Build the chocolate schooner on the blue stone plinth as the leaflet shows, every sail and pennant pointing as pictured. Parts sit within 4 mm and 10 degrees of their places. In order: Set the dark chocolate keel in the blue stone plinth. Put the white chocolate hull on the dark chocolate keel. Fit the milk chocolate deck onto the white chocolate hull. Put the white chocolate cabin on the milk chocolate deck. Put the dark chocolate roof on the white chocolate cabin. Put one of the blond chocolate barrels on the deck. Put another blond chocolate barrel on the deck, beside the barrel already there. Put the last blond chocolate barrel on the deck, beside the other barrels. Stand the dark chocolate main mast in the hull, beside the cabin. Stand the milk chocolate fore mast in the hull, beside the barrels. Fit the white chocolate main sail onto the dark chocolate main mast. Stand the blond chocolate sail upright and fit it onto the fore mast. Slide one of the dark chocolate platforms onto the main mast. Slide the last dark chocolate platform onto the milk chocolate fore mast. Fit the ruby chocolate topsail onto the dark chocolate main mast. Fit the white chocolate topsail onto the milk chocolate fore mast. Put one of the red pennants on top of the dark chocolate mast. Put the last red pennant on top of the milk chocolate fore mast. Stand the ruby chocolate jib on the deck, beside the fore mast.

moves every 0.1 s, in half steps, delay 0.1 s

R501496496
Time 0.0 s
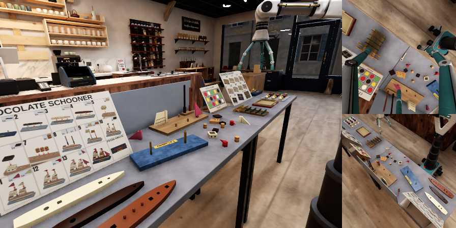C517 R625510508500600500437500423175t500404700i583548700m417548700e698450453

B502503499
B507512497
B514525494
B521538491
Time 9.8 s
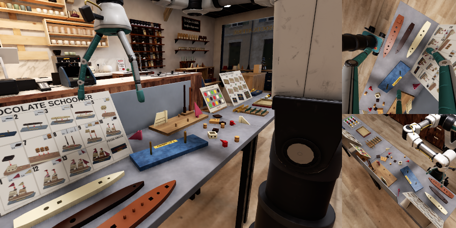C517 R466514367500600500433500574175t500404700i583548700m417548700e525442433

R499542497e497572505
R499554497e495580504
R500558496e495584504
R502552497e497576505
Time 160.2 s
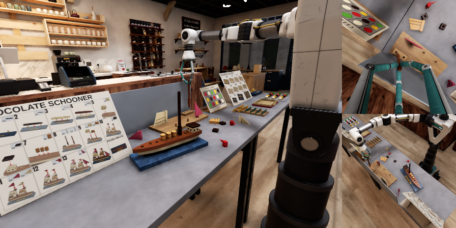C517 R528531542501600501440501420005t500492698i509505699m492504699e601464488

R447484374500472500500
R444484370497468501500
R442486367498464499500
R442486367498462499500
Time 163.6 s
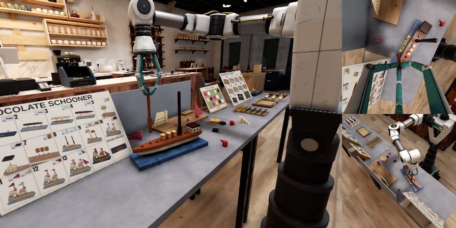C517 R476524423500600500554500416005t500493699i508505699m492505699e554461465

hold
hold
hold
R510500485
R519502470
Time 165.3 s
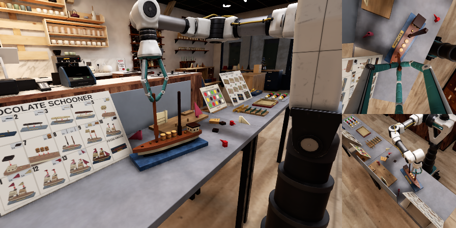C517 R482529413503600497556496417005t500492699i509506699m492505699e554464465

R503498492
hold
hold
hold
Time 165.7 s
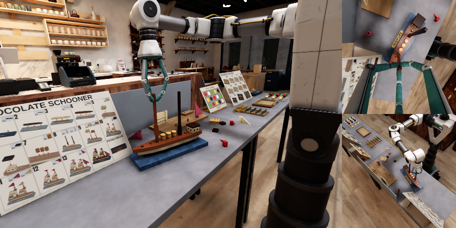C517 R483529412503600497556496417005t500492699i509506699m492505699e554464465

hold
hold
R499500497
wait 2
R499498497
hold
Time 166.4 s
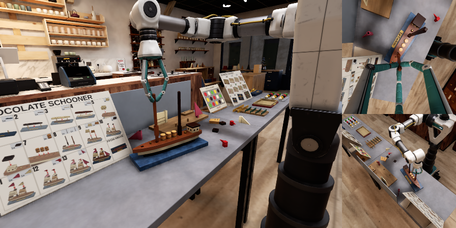C517 R483529412503600497556496417005t500492699i509506699m492505699e554464465

hold
R497498498
R497496498t500505499
hold
R498496499
hold
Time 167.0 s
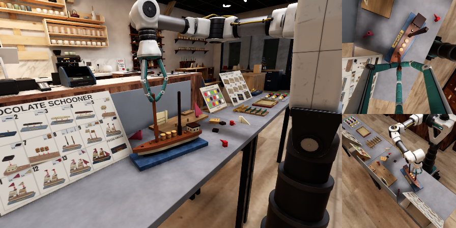C517 R482529412503600497556496417005t500492699i509505699m492505699e553464464

hold
hold
hold
R497500501
R495502504
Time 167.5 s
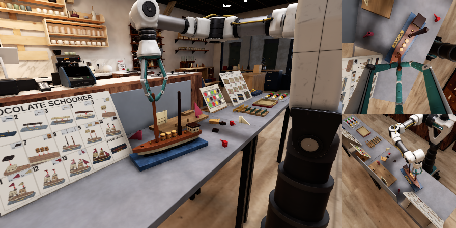C517 R482529413503600497556496417005t500492699i509505699m492505699e553464464

R493504507
R496506507
R498506503
R500506500
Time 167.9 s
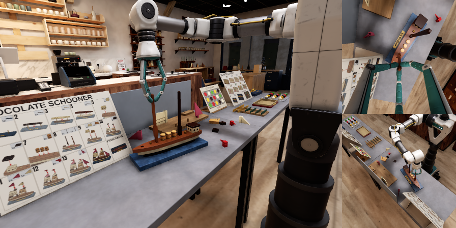C517 R481530414503600497556496417005t500492699i509505699m492505699e553465464

R499506497i483495494
R499506497
R499508497
R499510497
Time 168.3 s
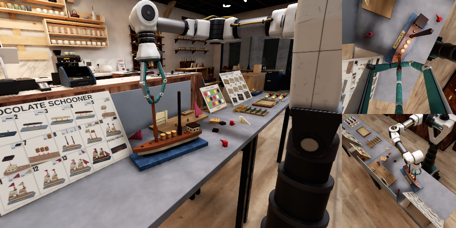C517 R481531414503600497556496417005t500492699i508506699m492505699e553465465

R500512496
R500512496
R500512496
R499512497
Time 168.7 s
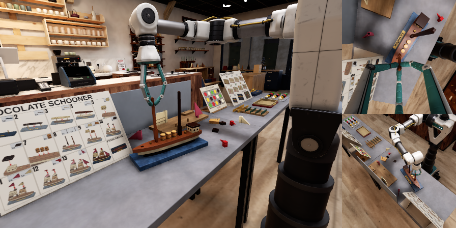C517 R481534414503600497556496417005t500492699i508506699m492505699e553467465

R499512497
R501510498
R501510498
R501508498
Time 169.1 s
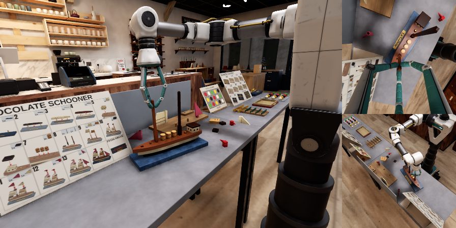C517 R481536414503600497556496417005t500492699i508506699m492505699e554468465

R500506496
R500504496
R499498497
hold
hold
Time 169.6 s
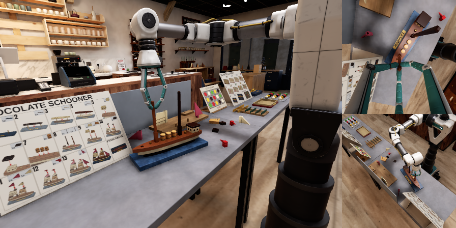C517 R481536414503600497556496417005t500492699i508506699m492505699e553468465

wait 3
R500498496
R504498493
R508498491
R508498491
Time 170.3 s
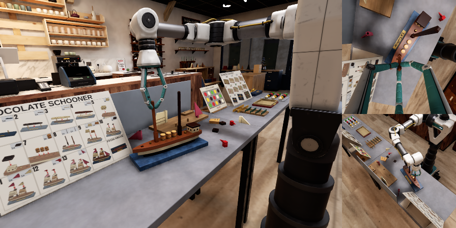C517 R481536414503600497556496417005t500492699i508506699m492505699e554468465

R508500491
R505500492
R504502493
hold
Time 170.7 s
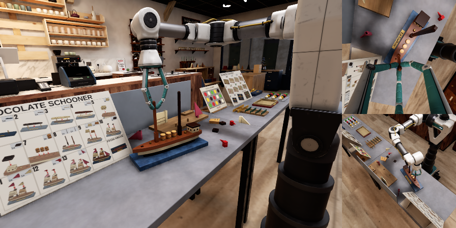C517 R482536413503600497556496417005t500492699i508506699m492505699e554468465

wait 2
R499502497t500503499i492497497m508498497
Rt500499500i500500501m500500501
Ri501501500m499500500
Rt500498500i501501500m499501500
Rt500497500i501501499m499501499
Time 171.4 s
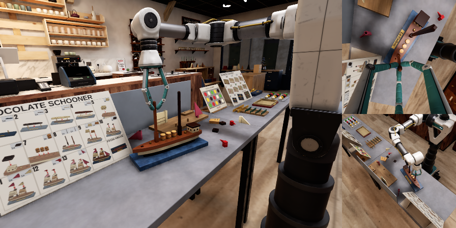C517 R482537413503600497556496417008t500491699i510507700m490505700e554468465

Rt500497500i502501500m498502500
Rt500491500i507504500m493504500
Ri506503500
Rm496502500
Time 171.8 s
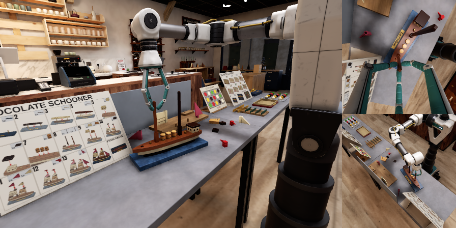C517 R482537413503600497556496417020t500484699i515509700m486508699e554468465

Ri501500500
hold
hold
R499488497
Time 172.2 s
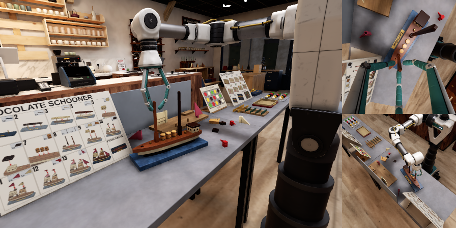C517 R482537413503600497556496417026t500481699i517510699m483510699e554468465

R499474497
R498456499
R500442500500496500500
R501432503500482500500
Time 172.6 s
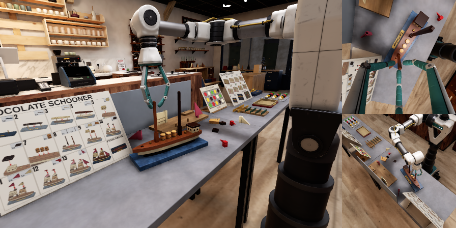C517 R482532413503600497556496417026t500481699i517510699m483510699e554465465

R499424509502462501500
R501428522501440503500
R500444538501422503500
R500472557499412502500
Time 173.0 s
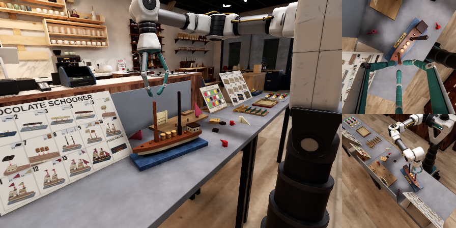C517 R482520416502600498574497433026t500481699i517510699m483510699e555459465

R500498571499406502500
R499520580499406502500
R502534584498404503500
R501542585498404503500
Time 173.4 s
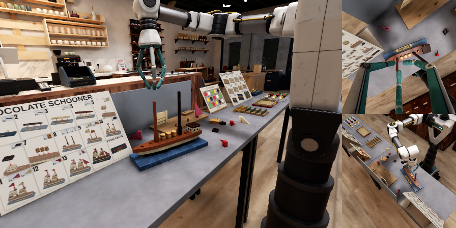C517 R482521430502600498599497488026t500481699i517510699m483510699e560461470

R501544585501404503500
R500544583501404503500
R499544580501404503500
R500542578501402503500
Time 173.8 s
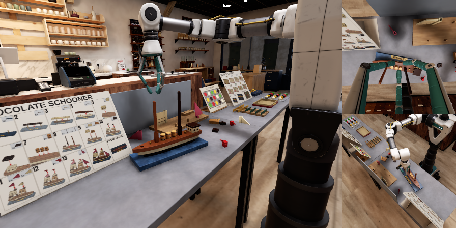C517 R482528443502600498593499537026t500481699i517510699m483510699e565465473

R499542580501402503500
R499542580501402503500
R499542580501404503500
R500542583501404503500
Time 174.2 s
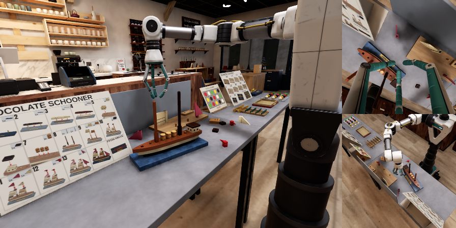C517 R482536457502600499558500582026t500481699i517510699m483510699e568469476

R500542583501404503500
R501544585501404503500
R500546590502404501500
R500548594502404501500
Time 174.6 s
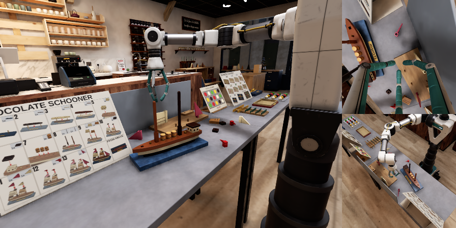C517 R482543472501600499505501600026t500481699i517510699m483509699e571472477

R500550597502406501500
R501548593502414501500
R501544585502426501500
R500538571502442501500
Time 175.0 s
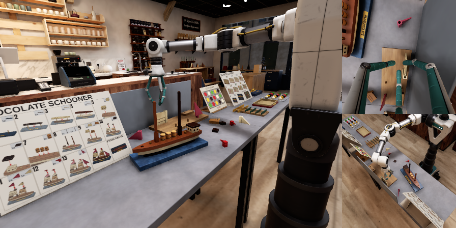C517 R482552489501600500454501589026t500481699i517510699m483510699e569476476

R500534552502456501500
R499530535502468501500
R500528519502476501500
R501526510502484501500
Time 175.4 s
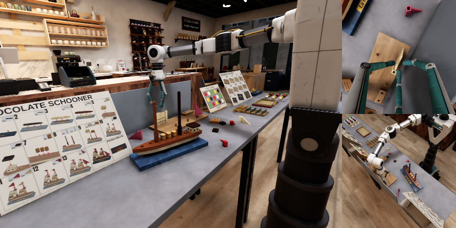C517 R481559499500600500432500574026t500481699i517510699m483510699e567478474

R501522503502490501500
R500516500
hold
hold
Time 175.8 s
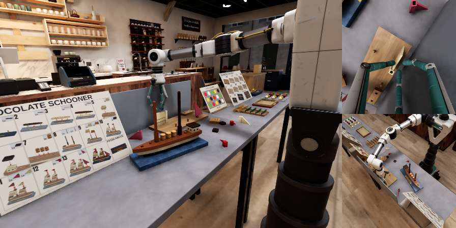C517 R481563500500600500428500569026t500481699i517510699m483510699e567480474

hold
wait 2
R505506496
R507518493498500499500
R509532494
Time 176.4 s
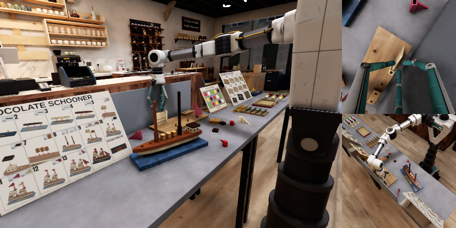C517 R482565499500600500428500569026t500481699i517510699m483509699e568481474

R506538494
R502536497
R502528497
hold
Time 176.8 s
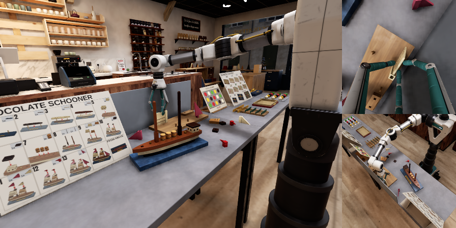C517 R482570499500600499428501569026t500481699i517510699m483510699e567484473

R500504496
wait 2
Rt500502500i498499500m502499500
Rt500504500i496497500m504498500
hold
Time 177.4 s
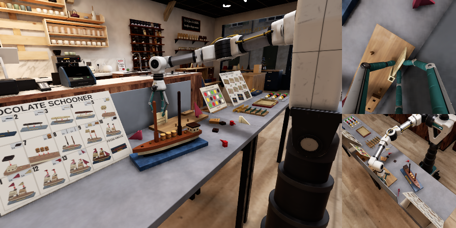C517 R482571499500600500428501569023t500482699i516509699m484509699e567484473

Rt500504500i496497500m504498500
Rt500504500i496498500m504498500
Rt500504500i496498500m504498500
Rt500504500i496498500m504498500
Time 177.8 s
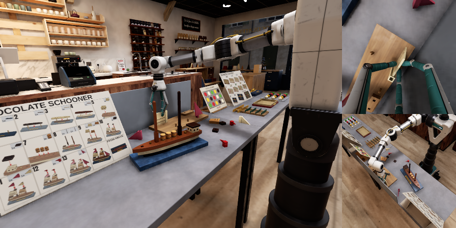C517 R482571499500600500428501569011t500488699i510506700m490506699e567484473

Rt500504500i496497500m504498500
Rt500499500i495497500m504497500
Ri495497500m499500500
Ri494496500
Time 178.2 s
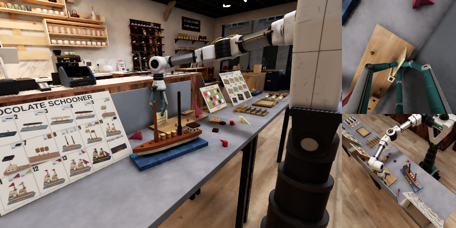C517 R482571499500600500428501569007t500488700i507505700m493505700e567484473

Rt500505499i496497498m504497498
Rt500509497i492495495m510494496
Rt500513496i488492493m515491494
hold
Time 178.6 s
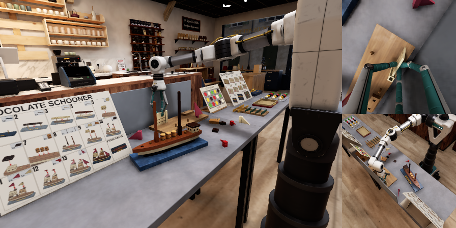C517 R482571499500600500428501569002t500489699i504504699m495504699e567484473

R500484496
R500468496
R499454497
R502448497500504500500
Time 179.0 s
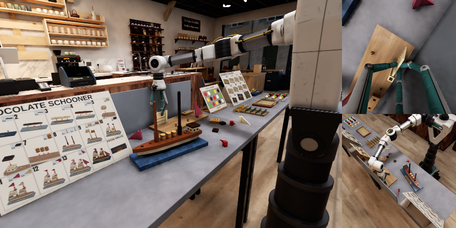C517 R482569499500600500428500569002t500490699i504504699m495504699e568483474

R503440492501516498500
R506432483501530498500
R512414465501550498500
R520402449502568501500
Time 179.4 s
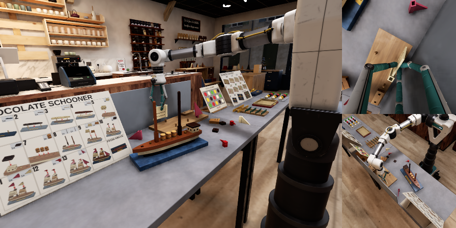C517 R483559498501600500436500577002t500490699i504504699m495504699e570477476

R525394438502582501500
R527396434500590500500
R524400435500596500500
R522406438498598499500
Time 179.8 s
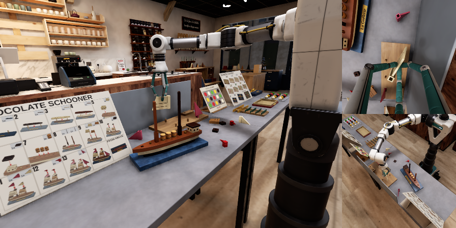C517 R487542488500600501478499598002t500490699i504504699m495504699e577469480

R521410440500598500500
R521414445500598500500
R521418445500598500500
R521422445498598499500
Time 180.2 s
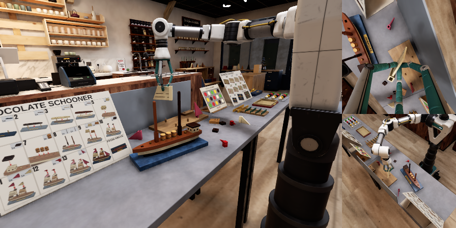C517 R491527479500600501535499594002t500490699i504504699m495504699e580463481

R523428441498596499500
R521432440500596500500
R523440437500598500500
R524444435500598500500
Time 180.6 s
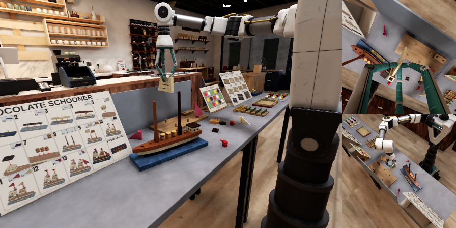C517 R494515469500600501580500560002t500490699i504504699m495504699e581458482

R527450432500598500500
R528454430500598500500e504472498
R529460424500598500500e509456496
R531464418500598500500e509448494
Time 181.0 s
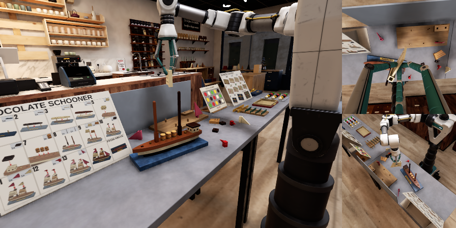C517 R499507458500600501600500506002t500490699i504504699m495504699e582453481

R535470411500598500500e510454495
R537476403500596500500
R540486400500590500500
R538492401500582500500
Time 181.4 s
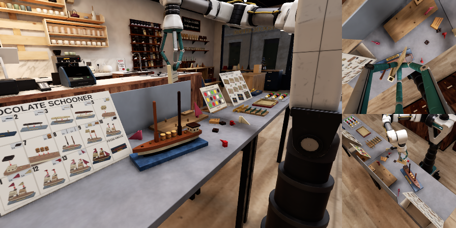C517 R505502443500600502587501451002t500490699i504504699m495504699e583446480

R535498411500566500500
R528502425498552499500
R520510446498538499500
R513514464498528499500
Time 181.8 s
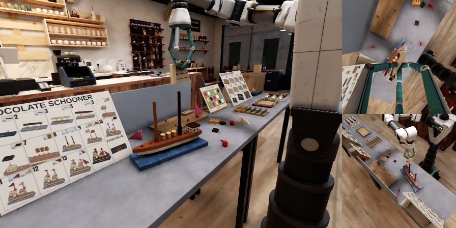C517 R510502429500600502563501422002t500490699i504504699m495504699e581443479

R508518479500520500500
R505516489500512500500
R500514496
R499508497
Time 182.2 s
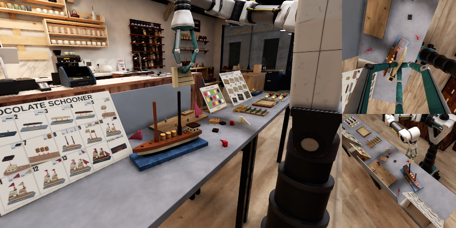C517 R512505426500600502553501415002t500490699i504504699m495504699e581444479

R499504497500502500500
hold
hold
hold
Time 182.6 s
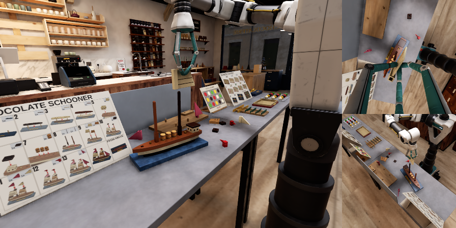C517 R512507426500600502552501415002t500490699i504504699m495504699e580445479

R501498498
R505500503
R507500507
R509500508501500503500
R509500508
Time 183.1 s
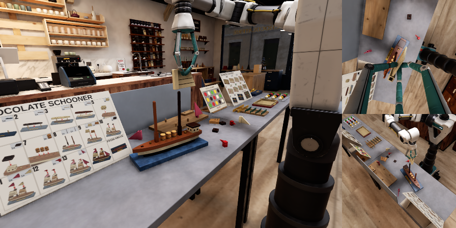C517 R513507427500600501552501415002t500490699i504504699m495504699e582445480

R507502507
R507502507502502501500
R507502507
R509500508
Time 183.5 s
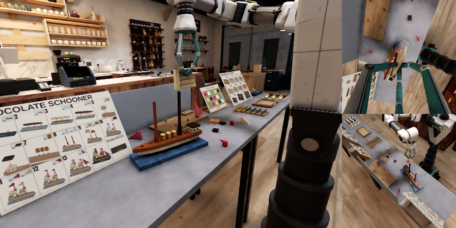C517 R514508429499600502552502414002t500490699i504504699m495504699e584446481

R509500508502500501500
R509500508
R509502508503500502500
R507502507
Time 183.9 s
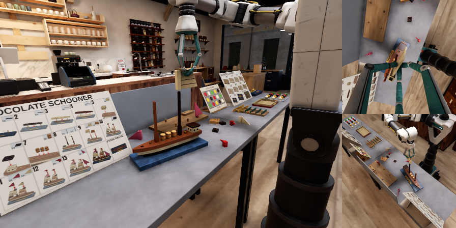C517 R515508431498600503552503414002t500490699i504504699m495504699e587446482

R505504503
R500506500
R499508497
R499506497
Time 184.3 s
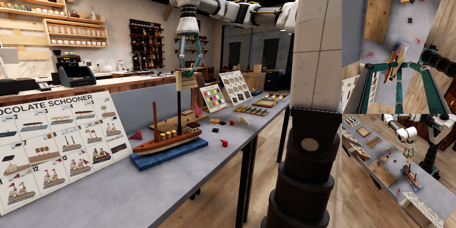C517 R516509432498600504552504414002t500490699i504504699m495504699e588447482

R500506496
R500506496
R499508497
R499508497
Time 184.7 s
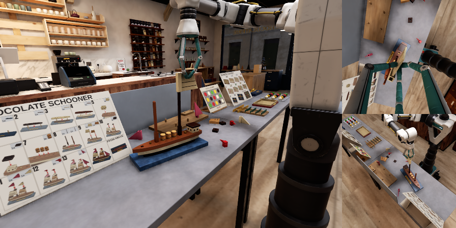C517 R516511432498600504552504414002t500490699i504504699m495504699e588447482

R499506497
R502504497
hold
hold
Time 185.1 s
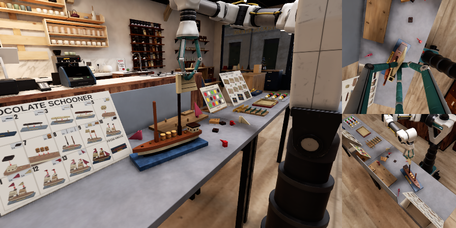C517 R516512432498600504552504414002t500490699i504504699m495504699e588448482

hold
R499512497
R499528497
R500550496
R498564496
